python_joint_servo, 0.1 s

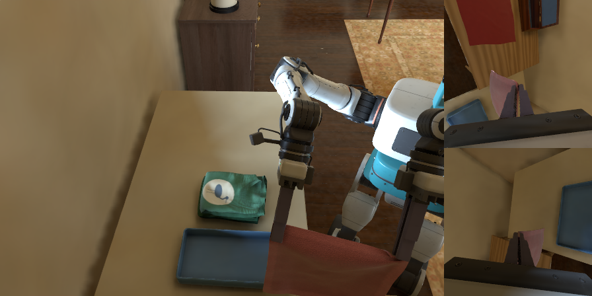R joints 134 37 -111 72 107 -69 -79, 650 -231 1109, 63 16 -76, -69 -34 -64, 3. L joints 131 2 -93 68 89 -95 -2, 561 -2 1120, 64 13 -76, 68 36 64, 8. Torso joints 207. Base. Camera 1029 -83 1790, -56 -41 -72, -55 83 -5
right.servo_j([2.335, 0.647, -1.935, 1.260, 1.868, -1.199, -1.385])
right.gripper.move(0.003)
left.servo_j([2.286, 0.030, -1.617, 1.192, 1.547, -1.654, -0.035])
left.gripper.move(0.008)
torso.move(0.207)
base.move(0.000, 0.000, 0.000)

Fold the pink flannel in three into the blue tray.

right.servo_j([2.335, 0.651, -1.933, 1.260, 1.870, -1.201, -1.390])
right.gripper.move(0.001)
left.servo_j([2.283, 0.025, -1.615, 1.180, 1.550, -1.654, -0.051])
left.gripper.move(0.006)
base.move(0.028, -0.001, -0.078)
